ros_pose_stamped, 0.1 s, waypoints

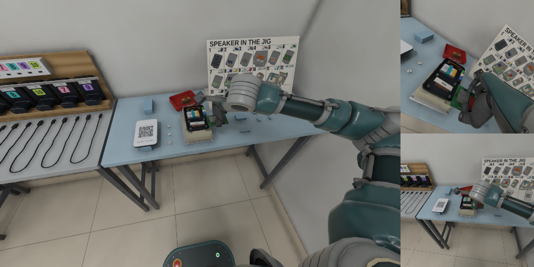R 517 -147 95, 4 8 -100, 100 -5 3, 15, tips 18 26 107, 18 66 109, 7 45 63, -10 42 56, -22 42 51. Base. Camera 128 -18 497, 63 -11 -77, -18 -98 0
pose: {position: {x: 0.5168, y: -0.1469, z: 0.0954}, orientation: {x: -0.724, y: -0.688, z: -0.040, w: 0.016}}
gripper: {position: 0.0146}
thumb: {thumb_x: 0.0176, thumb_y: 0.0258, thumb_z: 0.1072}
index: {index_x: 0.0177, index_y: 0.0660, index_z: 0.1089}
middle: {middle_x: 0.0066, middle_y: 0.0448, middle_z: 0.0628}
ring: {ring_x: -0.0096, ring_y: 0.0424, ring_z: 0.0561}
little: {little_x: -0.0218, little_y: 0.0422, little_z: 0.0507}
base: {forward: 0.0000, left: 0.0000, turn_left: 0.000}

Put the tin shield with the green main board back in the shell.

pose: {position: {x: 0.5391, y: -0.0906, z: 0.0946}, orientation: {x: -0.715, y: -0.696, z: -0.054, w: 0.030}}
gripper: {position: 0.0000}
thumb: {thumb_x: 0.0180, thumb_y: 0.0341, thumb_z: 0.1036}
index: {index_x: 0.0188, index_y: 0.0567, index_z: 0.1045}
middle: {middle_x: 0.0066, middle_y: 0.0448, middle_z: 0.0627}
ring: {ring_x: -0.0098, ring_y: 0.0422, ring_z: 0.0568}
little: {little_x: -0.0215, little_y: 0.0422, little_z: 0.0506}
base: {forward: 0.0001, left: 0.0001, turn_left: 0.000}
